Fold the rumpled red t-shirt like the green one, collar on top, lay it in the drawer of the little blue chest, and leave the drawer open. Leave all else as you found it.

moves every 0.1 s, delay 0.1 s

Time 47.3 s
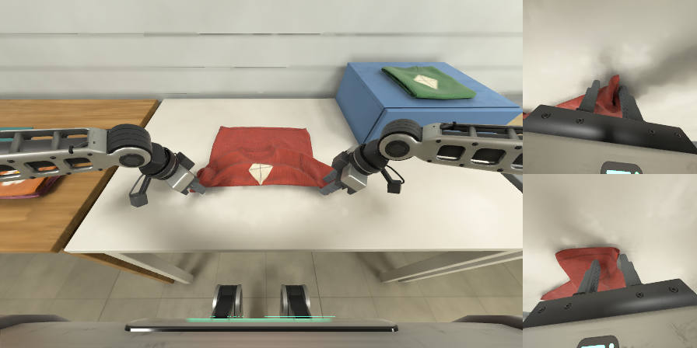C552 R545604323466593516458500409036e619530273 L455603323523594525426500567037e381533276 E500552

hold
R500497500 L500497500
R500490500500500499500 L499490501500501500500
R501483500499499498503e501490501 L498483501499502501503
R501479500e500488500 L498479501499502501500e499487500
R501477501499499499500 L498477502499502501500e498487499
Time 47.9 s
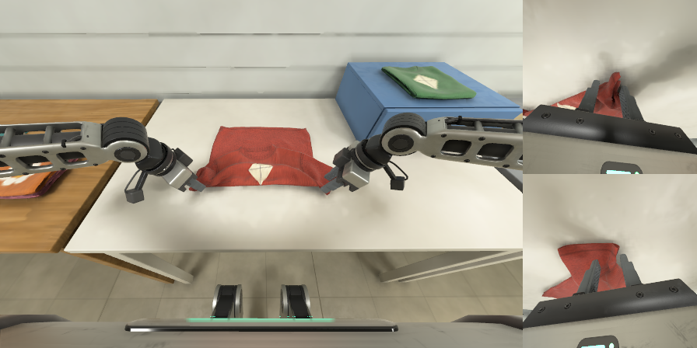C552 R546600323467593515458500409039e619528273 L454599323523594524427500568040e381531275 E500552

R501478501499499498500 L497478502498503501500
R499482504 L499482504498504502500
R496488510499498498500 L502488509499504502500
R494492516499498498500 L505492513498505502500
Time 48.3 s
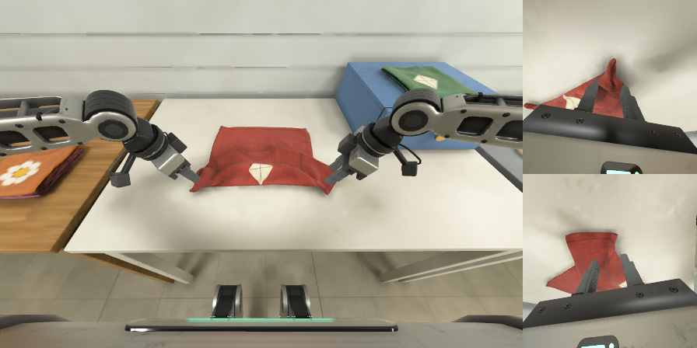C552 R546590323469594514459500409039e619524273 L454590324522595521430500572040e381526275 E500552

R491494520499498497500 L507493516498507503500
R489494524499498497503 L508494519498508503503
R488494527499498497500 L509495521498507503500
R488495528499498497500 L509495522498507503500
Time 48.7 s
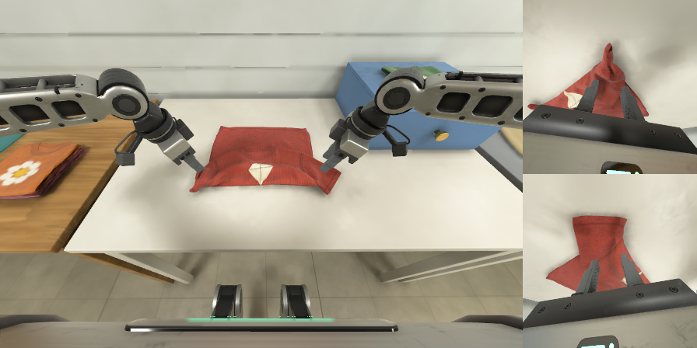C552 R542587332473596511462500407041e613522282 L456587331520597517437500578043e386525282 E500552

R487495529499498497500 L510494523498508503500
R487495529499498497500 L510495524498508504500
R487495529500497497500e475496520 L510496523498508504500
R488496527500498498500e475496518 L509496521498507503500
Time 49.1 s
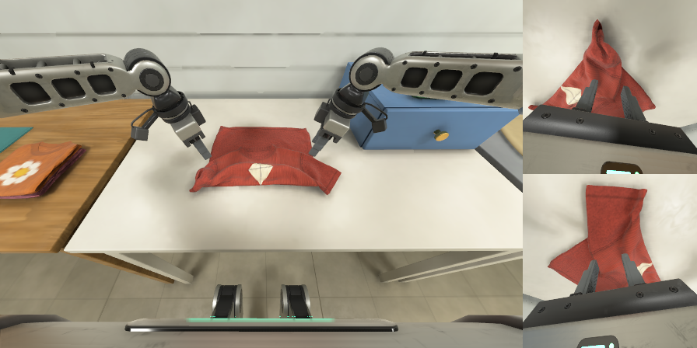C552 R537585344477597508465500406042e602522292 L461585341517598511447499585043e395524291 E500552

R489496525500498498500e475496516 L508496519499506502500
R490497522499498498500 L507496517499506502500e519496513
R492496518499499498500 L506496515499505502500
R495498512 L504498510
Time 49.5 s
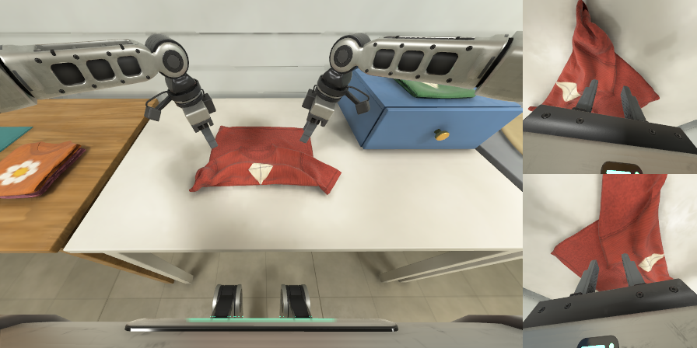C552 R532583355480598506469499405042e591520299 L464583350514599507456500590043e403522298 E500552

R498500506 L502500504500501501500
L500500501
L500500500500500500500
hold
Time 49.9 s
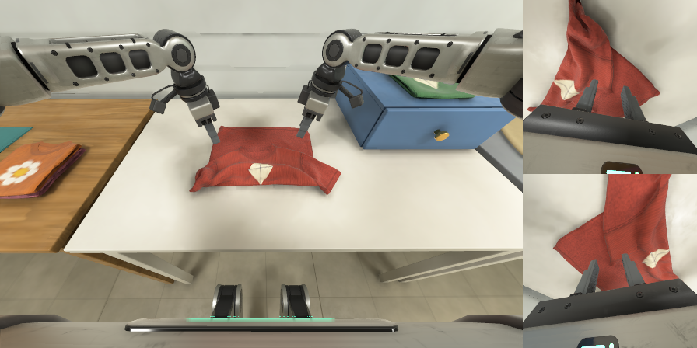C552 R530583359481598506469499405042e588520301 L465582352512599506458500591043e406522300 E500552

R500503500500500499500 L500504500500499500500
R501509500500500497500 L500510499499498502500
R502517500499501494497 L499517499499496504497
R503523501499502493500 L499523499499494505500
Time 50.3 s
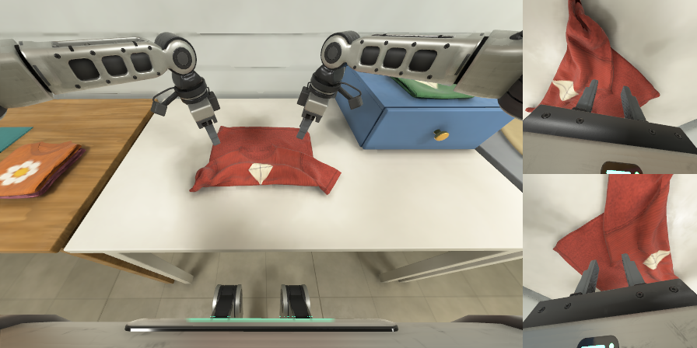C552 R531584359482598506469500405042e587521302 L465584352511599505457500590043e407522300 E500552

R503526501499503492497 L499526499499493505500
R503527500499502491500 L499527499498493506497
R502525500499502492500 L499526499498493505495
R502523500499502493500 L500524499499494504500
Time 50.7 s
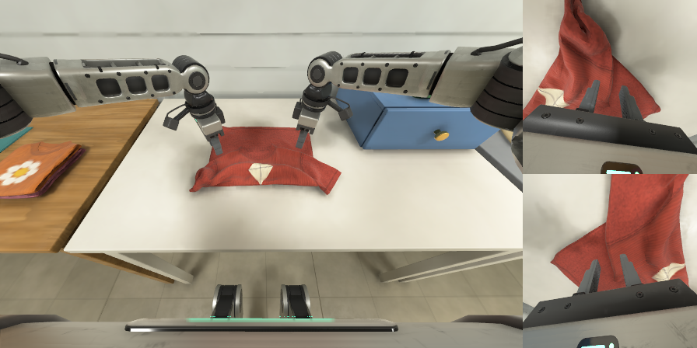C552 R532595359494600504466502406036e582524304 L465595352503600504448498586037e411526302 E500552

R502518501499501495500 L500519500500496503500e507505503
R501513500 L500512500
R500508500500500500497 L500507500
R500506500 L500506500
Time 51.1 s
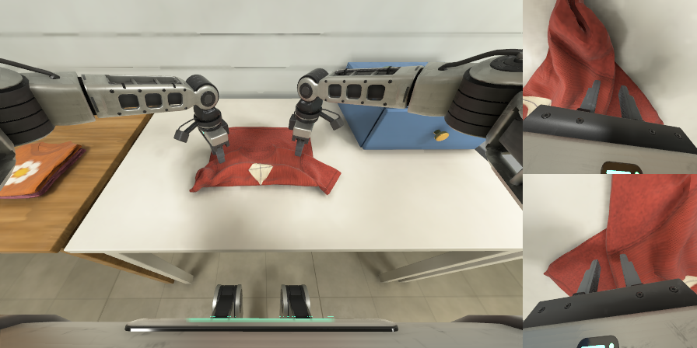C552 R532603359502600503464503407036e577528306 L465603352498600503443496582035e414529304 E500552

R500505500 L500505500
R500504500 L500504500
R500503500 L500503500
hold
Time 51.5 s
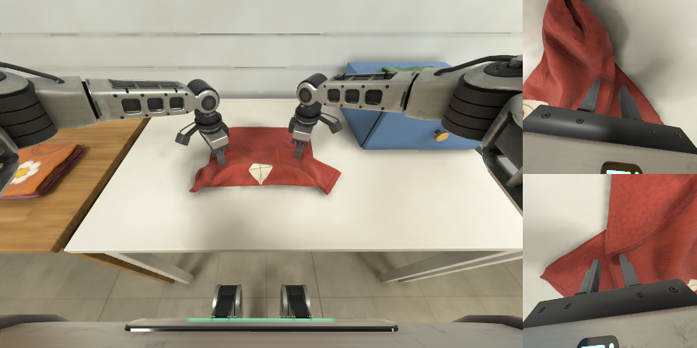C552 R532606359501600503464503407033e577529306 L465606352498600503443497582035e414531304 E500552

hold
hold
R500500499500500500496 L501500499500500500495
R499500498500500500491 L501501498500500500490
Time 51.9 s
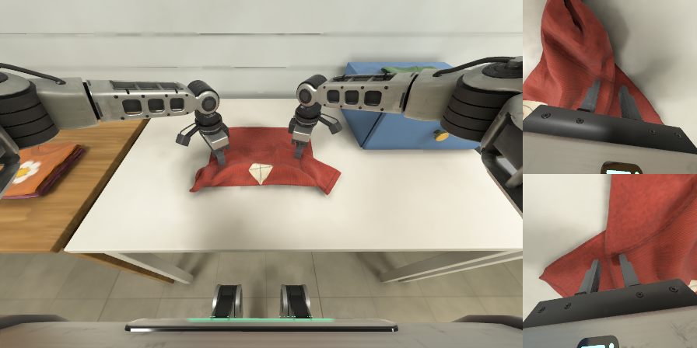C552 R532606359501600503464503407033e577530306 L465606351498600503443497582033e414531304 E500552

R499500498 L501501498
R499501498500500500495 L501501498500500500495
R499501498 L502500498
R499501498500500500495 L501500498500500500495
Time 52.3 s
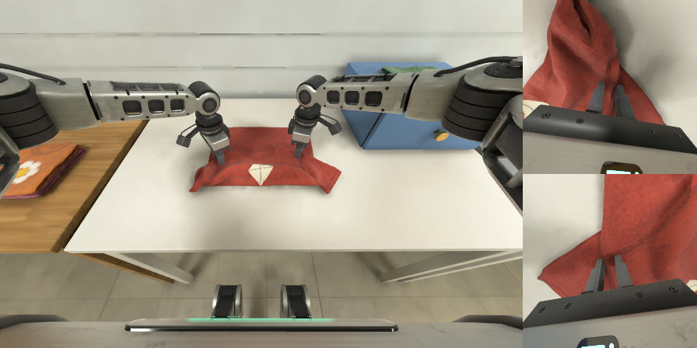C552 R532606358501600503464503407019e578529306 L465606351498600503443497582020e414531304 E500552

R499500498 L501501498
R500500498500500500496 L501501498500500500496
R500500498 L502501498
R499500498500500500497 L502500498500500500497
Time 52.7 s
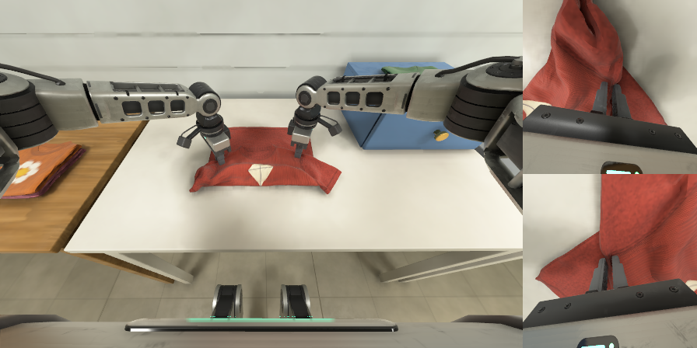C552 R532606357501600503464503407011e578529306 L466606350498600503444496582011e414531304 E500552

R499500497 L502500498
R499500497500500500495e499495501 L501500498500499500495
R499501498e498495501 L501501498
R499501498e499500501 L501501498
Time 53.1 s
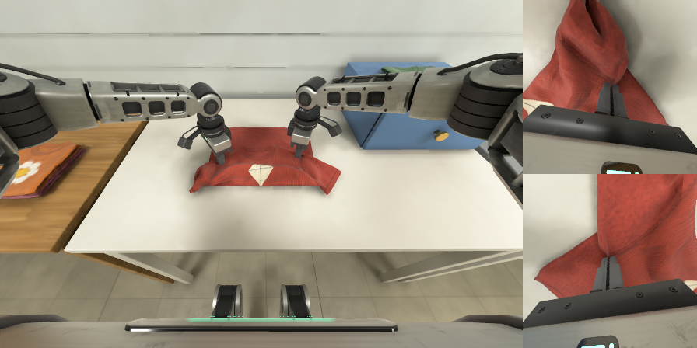C552 R531606356501600503464503407002e578529306 L467606349498600503443496582003e414531304 E500552

hold
hold
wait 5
R500501499
hold
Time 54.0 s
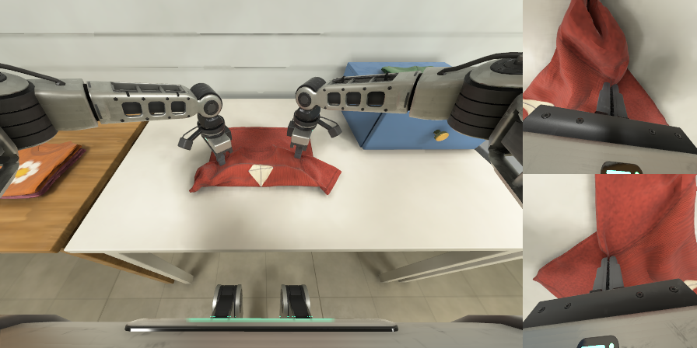C552 R531606356501600503464503407002e578528306 L467606349498600503443496582003e414531304 E500552

hold
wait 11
R500497498 L500496499499502500500
R501492496499499500500 L500492498499503500500
R502488495499498500500 L500488498499503500500
